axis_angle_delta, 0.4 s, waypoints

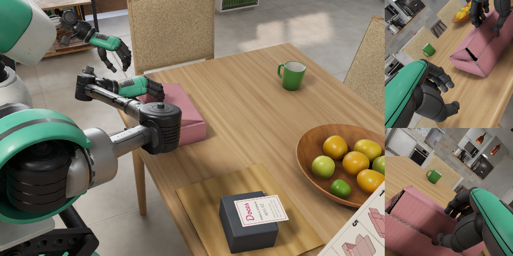R 499 121 866, 53 -14 -84, 81 -23 55, 39, tips 15 20 125, 21 73 125, 4 73 126, -13 71 122, -28 69 109. L 512 343 867, 21 -23 -95, -63 71 -31, 26, tips 15 -26 124, 21 -67 125, 4 -68 126, -13 -68 122, -27 -70 109. Base. Camera -19 -704 1591, 49 58 -65, 78 -62 3

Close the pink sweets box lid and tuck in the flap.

right position: -1.3 0.4 -1.8; rotation: 0.26 0.96 0.00 14.9; gripper: 6.5; thumb: 0.0 -1.0 0.0; index: 0.0 1.7 0.0; middle: 0.1 1.6 -0.1; ring: 0.0 1.3 0.0; little: 0.0 1.8 0.0
left position: 0.0 0.0 0.0; gripper: 2.6; thumb: 0.0 0.0 0.0; index: 0.0 0.1 0.0; middle: 0.0 0.0 0.0; ring: 0.0 -0.1 0.0; little: 0.0 0.0 0.0
base: 0.0 0.0 0.0
